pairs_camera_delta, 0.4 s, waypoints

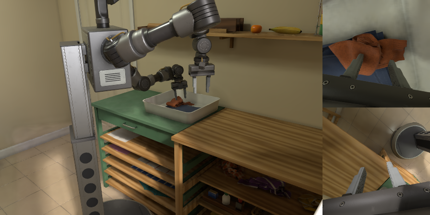R 186 -81 1309, 4 94 34, -99 8 -10, 48. L 142 -74 2057, 13 93 35, 97 -20 16, 58. Base. Camera 704, -4 -94 -34

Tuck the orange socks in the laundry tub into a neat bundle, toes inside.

R: position x=+0 y=+0 z=+0 | L: position x=-1 y=+11 z=+4 rotation rx=+0.0 ry=+0.0 rz=-0.1 | base forward=+0 left=+0 turn_left=+0.0
